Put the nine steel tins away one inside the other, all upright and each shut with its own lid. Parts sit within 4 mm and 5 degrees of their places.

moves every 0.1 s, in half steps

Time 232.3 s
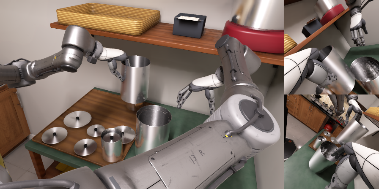C532 R555608403500600500408500538104t509490633i525613635m506613635r489613632e545559318 L487591427524596515418529450000t518456633i524440634m507443634r489438630e382596432

L550498406500504497500t498472486
L547500406t498472486
L547502406t498472486e598514482
L546502404500502500500t498472486i498516493
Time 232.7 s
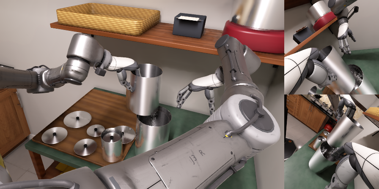C532 R555608403500600500408500538104t509490633i525613635m506613635r489613632e545559318 L497592408525596515418529451000t518456633i524440634m507443634r489438630e403600429

L546502404500504500500t498472486r500504498
L546504404t498472486
L547504406501504499500t498472486
L547506406t498472486e589506457
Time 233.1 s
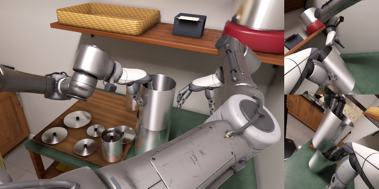C532 R555608403500600500408500538104t509490633i525613635m506613635r489613632e545559318 L507594388525596514417529453000t518456633i524440635m507443634r489438630e423602422

L544514408t498472486r500503499e579506455
L544526414500502500500t497472486i498517492e565512452
L542544425500504500500t497472486e541520456
L539562439500506497500t497472486e516528465
